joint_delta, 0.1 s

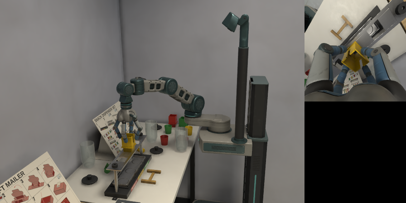R joints 2 -57 48 43 3 89 53, 520 405 236, 0 0 -100, 100 -2 0, 71, tips 0 -45 157, 36 0 163, 0 45 157, -36 0 163. Torso joints 584. Base. Camera -6 1796 851, 26 -93 -28, -97 -26 -4

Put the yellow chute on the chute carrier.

R503502494537471469525500t500500501i493500499m500500500r507500498 B500500500
